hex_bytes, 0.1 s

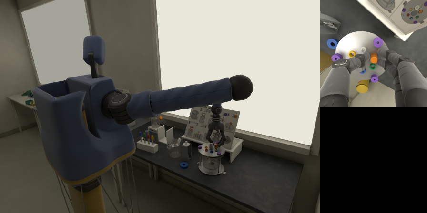R 353 759 1315, 0 100 -1, 99 0 -13, 20, tips 0 -22 177, 15 21 178, -15 21 178. Base. Camera 954, -2 33 95, 100 6 0

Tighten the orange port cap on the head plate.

800800800800800800EB18008268008007D9800800800800800800800
